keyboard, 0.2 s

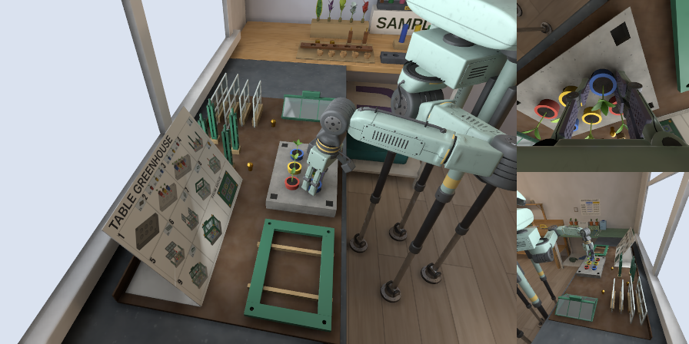R 149 681 663, -12 99 8, -66 -1 -75, 41. Base. Camera 750, -2 69 72, 100 2 0

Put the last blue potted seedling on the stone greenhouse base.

> z15
